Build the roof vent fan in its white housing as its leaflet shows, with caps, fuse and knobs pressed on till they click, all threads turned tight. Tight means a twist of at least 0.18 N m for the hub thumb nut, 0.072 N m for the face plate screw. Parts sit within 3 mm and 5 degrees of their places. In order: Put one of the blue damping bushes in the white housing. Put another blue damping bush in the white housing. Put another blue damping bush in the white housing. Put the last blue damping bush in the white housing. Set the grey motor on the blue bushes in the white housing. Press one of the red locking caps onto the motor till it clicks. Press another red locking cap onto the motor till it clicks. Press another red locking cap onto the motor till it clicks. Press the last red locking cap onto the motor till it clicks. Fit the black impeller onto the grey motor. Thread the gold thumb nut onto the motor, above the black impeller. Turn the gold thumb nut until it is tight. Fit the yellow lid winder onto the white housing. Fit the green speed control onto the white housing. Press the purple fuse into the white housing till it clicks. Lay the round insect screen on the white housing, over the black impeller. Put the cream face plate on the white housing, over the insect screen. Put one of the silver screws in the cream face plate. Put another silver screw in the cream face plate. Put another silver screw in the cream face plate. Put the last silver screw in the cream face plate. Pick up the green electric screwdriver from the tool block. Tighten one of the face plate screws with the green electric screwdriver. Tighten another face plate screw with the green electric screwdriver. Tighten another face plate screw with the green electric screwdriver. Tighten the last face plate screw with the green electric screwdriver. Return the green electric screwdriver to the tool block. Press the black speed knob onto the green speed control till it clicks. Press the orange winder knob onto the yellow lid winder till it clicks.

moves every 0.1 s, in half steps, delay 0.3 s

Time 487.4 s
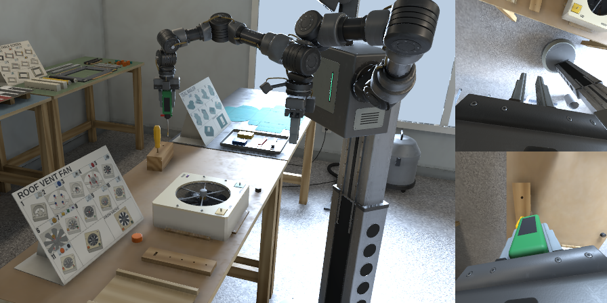C522 R435653753501600499600499499042e494565756 L548608538500600500527500596020e600528506

hold
hold
hold
hold
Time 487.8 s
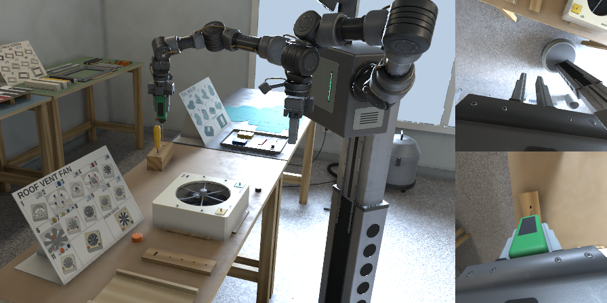C522 R430659757500600500599500489042e490572752 L547608538500600500527500596020e600528506

R501514504
R502528509
R504530511
R503522507
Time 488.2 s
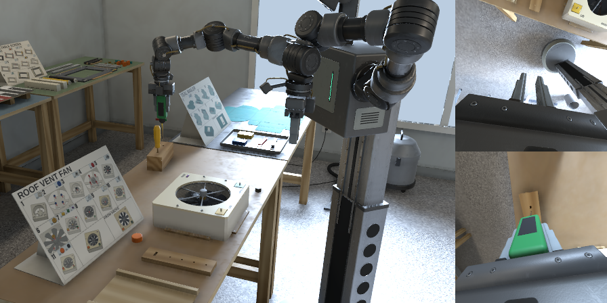C522 R431659757500600500599500489042e490572752 L548608538500600500527500596020e600528506

R501516502
R502516500
R500518498
R500528498
